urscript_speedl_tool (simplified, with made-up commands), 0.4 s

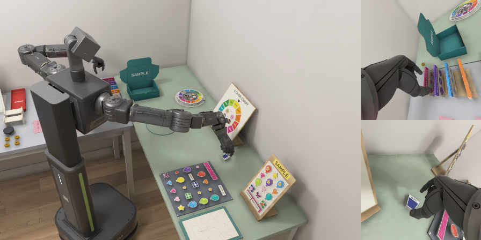R 308 1218 1224, 0 100 0, 65 0 -76, 33, tips 12 8 105, 13 71 106, 5 37 62, -8 34 56, -18 33 50. L -462 1067 1758, 0 100 0, -62 0 -78, 23, tips 12 -14 105, 12 -64 106, 5 -36 62, -9 -34 55, -18 -33 50. Base. Camera 1265, 3 64 77, 100 -5 0

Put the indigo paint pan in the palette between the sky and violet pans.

right: speedl(in_tool([0.000, 0.000, 0.003, 0.00, 0.00, 0.00]), a=5)
right: rq_move(150)
right: set_thumb([0.000, 0.000, 0.000])
right: set_index([0.000, 0.000, 0.000])
right: set_middle([0.000, 0.000, 0.000])
right: set_ring([0.000, 0.000, 0.000])
right: set_little([0.000, 0.000, 0.000])
left: speedl(in_tool([0.000, 0.000, 0.000, 0.00, 0.00, 0.00]), a=5)
left: rq_move(181)
left: set_thumb([0.000, 0.000, 0.000])
left: set_index([0.000, 0.000, 0.000])
left: set_middle([0.000, 0.000, 0.000])
left: set_ring([0.000, 0.000, 0.000])
left: set_little([0.000, 0.000, 0.000])
set_base([0.000, 0.000, 0.000])
